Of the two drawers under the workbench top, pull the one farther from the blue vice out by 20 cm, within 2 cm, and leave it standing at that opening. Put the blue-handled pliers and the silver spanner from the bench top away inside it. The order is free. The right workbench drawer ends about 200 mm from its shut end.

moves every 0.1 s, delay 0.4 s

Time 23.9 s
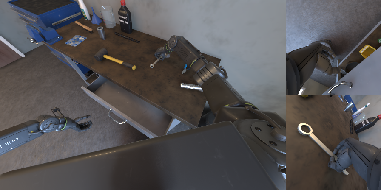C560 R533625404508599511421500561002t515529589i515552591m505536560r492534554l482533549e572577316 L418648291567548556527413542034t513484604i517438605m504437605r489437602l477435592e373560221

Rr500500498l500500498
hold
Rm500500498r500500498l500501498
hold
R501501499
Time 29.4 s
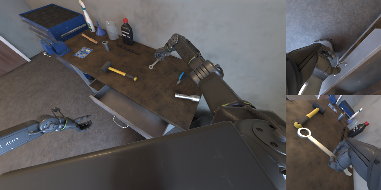C560 R531626402500600500420501560002t515530590i515551592m506537553r491536547l482535543e567576318 L418648291567548556527413542034t513484604i517438605m504437605r489437602l477435592e373560221

R496505470506505506500
R494511451509509510500
R492515437511512512500e568533447
R490517427510515513500e562528443
R487517423508517512500
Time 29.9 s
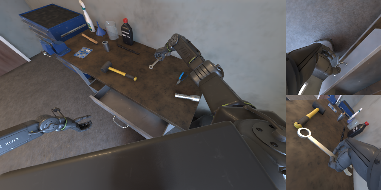C560 R531626400499600501421499562002t515530590i515551592m506537553r491536547l482535543e574580314 L418648291567548556527413542034t513484604i517438605m504437605r489437602l477435592e374560221

R486513422506518511500
R485509423504518509500
R486504424502519507500
R486500424500520505500
R487498425498520503500
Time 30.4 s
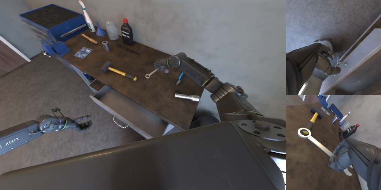C560 R527633376488598516436480574002t515530590i515551592m506537553r491536547l482535543e597592293 L417648291567548556527413542034t513484604i517438605m504437605r489437602l477435592e373560222

R487497426497521501500
R488498427496521500500
R488500428495521500500
R488502433494520499500
R487504439493518499500e451540435
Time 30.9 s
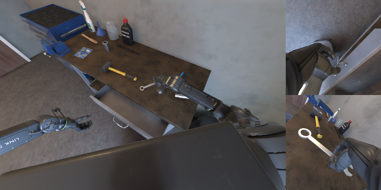C560 R521635346485597521459474588002t515530590i515551592m506537553r491536547l482535543e600604273 L418648291567548556527413542034t513484604i517438605m504437605r489437602l477435592e373560222

R489509442492518498500e428541407
R490517441491520498500e417531390
R492526439490523496500e420511392
R492536440489523496500e426492402
R492540446489522495500e438482420
